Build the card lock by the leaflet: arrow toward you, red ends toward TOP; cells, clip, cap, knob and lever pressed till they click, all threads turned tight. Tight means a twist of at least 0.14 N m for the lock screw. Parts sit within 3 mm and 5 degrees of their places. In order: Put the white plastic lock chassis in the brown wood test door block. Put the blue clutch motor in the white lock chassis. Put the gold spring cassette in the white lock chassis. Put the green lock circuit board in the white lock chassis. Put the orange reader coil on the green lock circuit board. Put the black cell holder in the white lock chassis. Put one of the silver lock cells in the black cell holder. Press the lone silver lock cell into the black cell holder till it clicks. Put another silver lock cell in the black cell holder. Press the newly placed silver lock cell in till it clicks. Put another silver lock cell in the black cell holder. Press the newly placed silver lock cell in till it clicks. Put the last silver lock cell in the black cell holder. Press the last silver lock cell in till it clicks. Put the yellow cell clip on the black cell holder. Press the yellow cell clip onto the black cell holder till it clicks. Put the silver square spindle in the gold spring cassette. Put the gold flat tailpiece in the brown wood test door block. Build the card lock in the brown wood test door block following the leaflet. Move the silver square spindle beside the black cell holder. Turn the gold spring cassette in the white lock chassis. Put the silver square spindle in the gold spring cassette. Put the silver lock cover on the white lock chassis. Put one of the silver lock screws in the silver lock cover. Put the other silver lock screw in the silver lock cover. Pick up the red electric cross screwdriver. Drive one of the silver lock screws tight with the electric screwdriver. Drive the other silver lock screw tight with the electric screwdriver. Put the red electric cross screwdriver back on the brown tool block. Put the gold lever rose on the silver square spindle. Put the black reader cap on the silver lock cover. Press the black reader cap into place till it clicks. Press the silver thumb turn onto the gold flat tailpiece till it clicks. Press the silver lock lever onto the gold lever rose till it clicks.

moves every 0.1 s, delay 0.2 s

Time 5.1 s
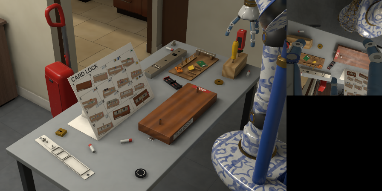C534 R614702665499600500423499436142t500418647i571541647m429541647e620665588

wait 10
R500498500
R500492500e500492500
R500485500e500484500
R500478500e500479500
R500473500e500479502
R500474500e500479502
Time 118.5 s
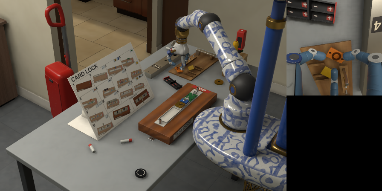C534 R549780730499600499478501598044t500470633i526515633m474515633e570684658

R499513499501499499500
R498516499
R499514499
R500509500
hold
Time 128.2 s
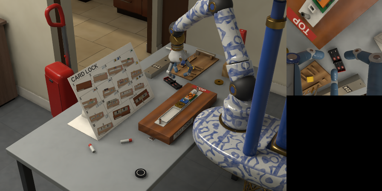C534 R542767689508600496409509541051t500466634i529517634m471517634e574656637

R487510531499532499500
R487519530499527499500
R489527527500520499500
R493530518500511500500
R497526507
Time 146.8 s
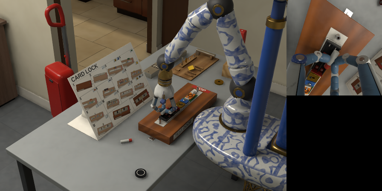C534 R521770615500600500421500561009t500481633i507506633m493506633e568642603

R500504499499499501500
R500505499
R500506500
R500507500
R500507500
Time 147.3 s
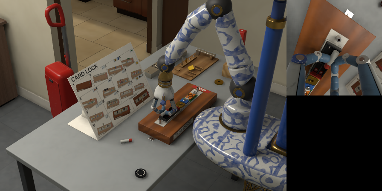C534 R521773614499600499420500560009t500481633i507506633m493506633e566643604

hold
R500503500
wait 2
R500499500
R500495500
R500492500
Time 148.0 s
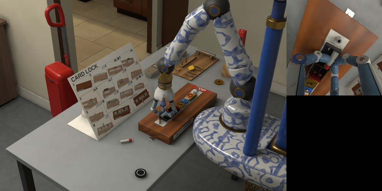C534 R521774614499600499420500560009t500481633i507506633m493506633e566643605

R500491500
R500494500
hold
hold
hold
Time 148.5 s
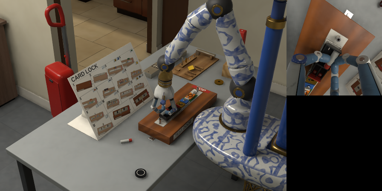C534 R521771614499600499420500560009t500481633i507506633m493506633e568642603

R500501500
R500503500
R500505500
R501506500
R501507500
R500507500
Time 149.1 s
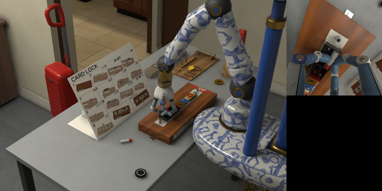C534 R521773614499600499420500560009t500481633i507506633m493506633e566643604

R500505500
hold
R500500500
hold
hold
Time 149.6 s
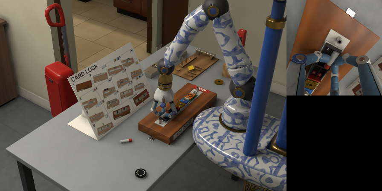C534 R521775614499600499420500560009t500481633i507506633m493506633e565644605

Rt500505497i498497496m502497496
Rt500501499i506501499m495502499
Rt500498500i511504500m490505500
Ri512504501m488504501
Rt500497500i510504501m491504501
Rt500499500i504502500m496502500
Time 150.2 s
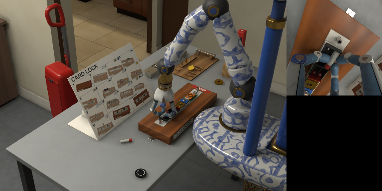C534 R521775614499600499420500560021t500480633i515509632m485509632e565644605

Ri501501500
Ri499500500
R500499500
R500498500
R501496499
R502495499
R503494499
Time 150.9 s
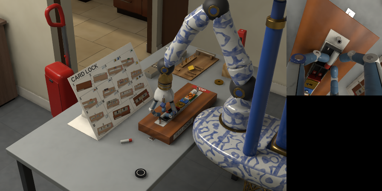C534 R521775614499600499420500560027t500479633i518511633m481511632e565643605

R503494499501500499500
R502493498
R502493498
hold
hold
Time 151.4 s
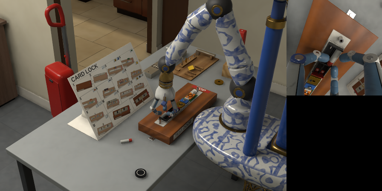C534 R522772614500600500420500560027t500479633i518511633m481511632e568642602

hold
Rt500505500i496497500m504497500
hold
Ri496497500
Rt500504500i495498500m504498500
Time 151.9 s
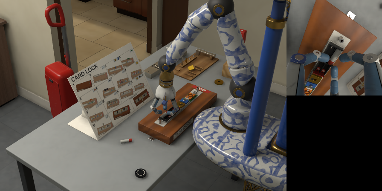C534 R523771613500600500420500560023t500481633i517510633m483510633e569642602

Rt500504500i495498500m504498500
Rt500504500i495498500m504498500
Rt500504500i495497500m504498500
Rt500505500i495497500m504498500
Rt500505500i495497500m504498500
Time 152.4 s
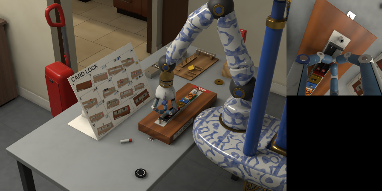C534 R523771613500600500420500560009t500487633i510506633m488507633e569642602

Rt500505500i496497500m504497500
Rt500505500m504497500
Rt500502499i498499498m503498499
R500502500t500504497i495497496m504498497
R500506500i494496496m504498497
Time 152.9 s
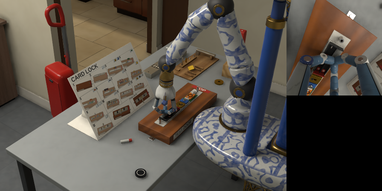C534 R523771613500600500420500560000t500493634i506504635m492504634e569642602

R500510500
R500511500
R500509500
Rt500510493i487492489m513493490
R501501500t500508495i489493491m511494492
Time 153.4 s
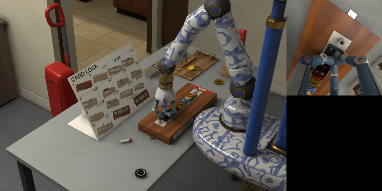C534 R523774613500600500420500560000t500493633i505504633m493504633e566643603

R501494500t500502497i496497495m505497495
R501488500t500494500i505502499m497502499
R500483500t500492500i508504500m494503500
R500485500t500493501
hold
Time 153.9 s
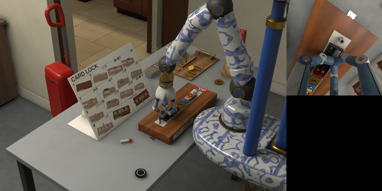C534 R523770613500600500420500560005t500489632i508505632m491505631e569641602

Ri502501500
hold
hold
R490500493500503500500t500495500i505502500m496503500
R478502486500507500500t500493500i507503500m494504500
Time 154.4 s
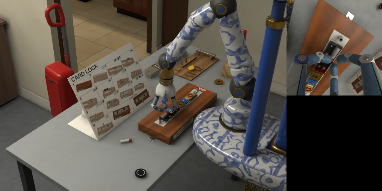C534 R523768613500600500420500560014t500485633i513508633m487507633e571641601

R466504478500513500500i506503500
R459504473500518500500
R456504470500522501500
R454505469500524501500
R453507469500525501500
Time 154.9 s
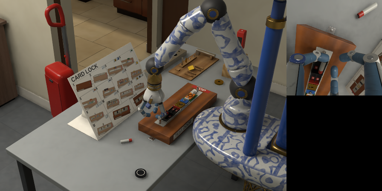C534 R506770602501600500438500578028t500478633i519511633m481511633e559645598

R455509470499524501500
R458514472499520501500
R463519475500515501500e469525489
R475523484500508501500
R488523492
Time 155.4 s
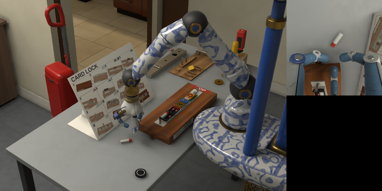C534 R483777588501600500472500596028t500478633i519511633m481511633e541657591

R497514498
R500505500500500501500
hold
hold
R499506502
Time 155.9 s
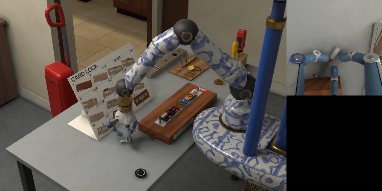C534 R480783586500600500474500597028t500478633i519511633m481511633e537661590

R499513503
R499516502
R500514501500500501500
R500509500
hold
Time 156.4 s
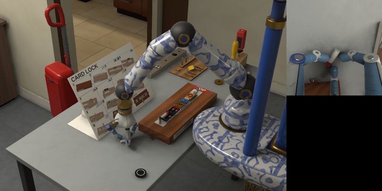C534 R480789586500600500474500597028t500478633i519511633m481511633e534664590

hold
Rt500504500i497499500m502499500
Rt500506500i496498500m504497500
Ri496498500
Rt500504500i496498500m504497500
Rt500499500i496497500m505497500
